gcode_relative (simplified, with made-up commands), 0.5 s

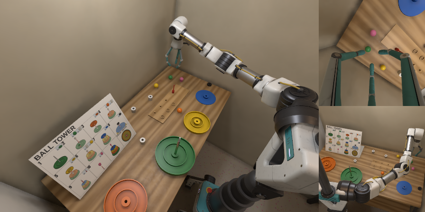R 648 -592 157, 0 0 -100, 0 100 0, 50, tips 0 -31 200, 27 15 199, -27 16 200. Base. Camera 357 387 862, 24 -60 -76, -91 -42 5

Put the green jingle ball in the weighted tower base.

G91 G1 X-0.2 Y0.5 Z-38.2 A0.0 B0.0 C0.0 S49.9
